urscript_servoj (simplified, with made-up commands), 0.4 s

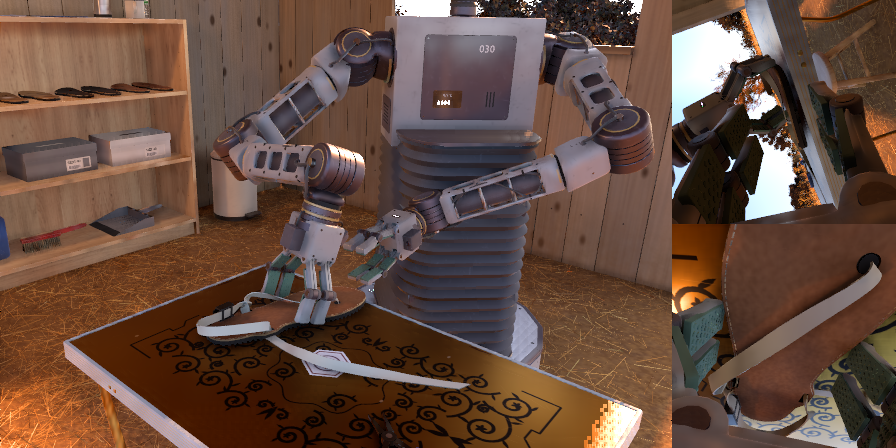R joints 36 49 -37 97 37 -98 86, 609 -405 618, 18 -30 -94, 86 51 0, 98. L joints 71 2 -117 98 154 59 18, 461 -276 633, 69 -70 -19, -10 17 -98, 52. Torso joints 103. Camera 1461 -398 1056, -94 7 -33, 7 100 2
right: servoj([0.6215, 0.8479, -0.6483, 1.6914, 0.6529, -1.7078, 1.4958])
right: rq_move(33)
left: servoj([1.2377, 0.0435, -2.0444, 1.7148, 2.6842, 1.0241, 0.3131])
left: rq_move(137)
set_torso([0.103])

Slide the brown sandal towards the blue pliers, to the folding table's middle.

right: servoj([0.8012, 0.6664, -0.7335, 1.4217, 0.5852, -1.6789, 1.4345])
right: rq_move(38)
left: servoj([1.2379, 0.0436, -2.0444, 1.7158, 2.6839, 1.0247, 0.3126])
